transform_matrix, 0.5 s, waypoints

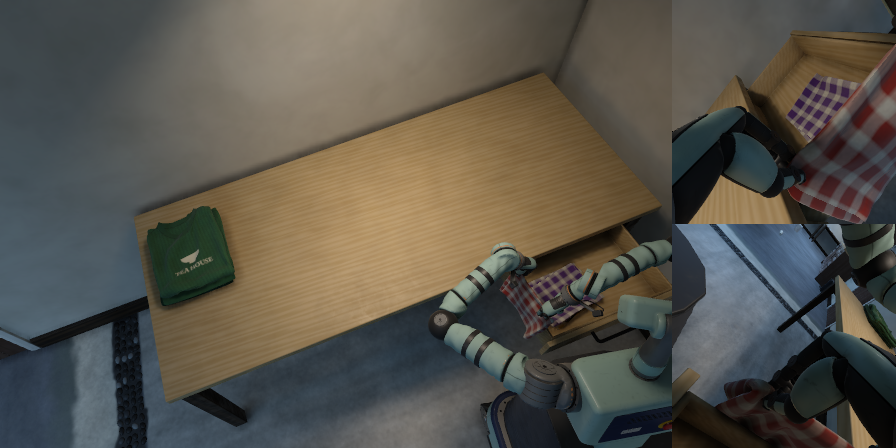R 335 74 849, 0 1 -100, -9 100 1, 0, tips 11 24 104, 17 35 103, 4 36 104. L 495 89 849, 0 -2 -100, -15 99 -2, 1, tips 12 -25 104, 18 -38 104, 4 -38 105. Base. Camera -93 690 2394, 51 0 -86, -16 -98 -9
right matrix: -0.995 -0.095 -0.004 0.335 -0.095 0.995 0.013 0.074 0.003 0.014 -1.000 0.849; gripper: 0.000; thumb: 0.011 0.024 0.104; index: 0.017 0.035 0.103; middle: 0.004 0.036 0.104
left matrix: -0.989 -0.146 0.004 0.495 -0.146 0.989 -0.019 0.089 -0.002 -0.019 -1.000 0.849; gripper: 0.001; thumb: 0.012 -0.025 0.104; index: 0.018 -0.038 0.104; middle: 0.004 -0.038 0.105
base: 0.000 0.000 0.000

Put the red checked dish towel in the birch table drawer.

right matrix: -0.996 -0.092 -0.011 0.368 -0.093 0.991 0.101 -0.094 0.001 0.101 -0.995 0.745; thumb: 0.017 0.054 0.091; index: 0.014 0.020 0.094; middle: 0.005 0.028 0.099
left matrix: -0.990 -0.141 -0.021 0.529 -0.142 0.977 0.156 -0.080 -0.002 0.157 -0.988 0.745; gripper: 0.000; thumb: 0.016 -0.057 0.090; index: 0.015 -0.019 0.093; middle: 0.005 -0.028 0.100
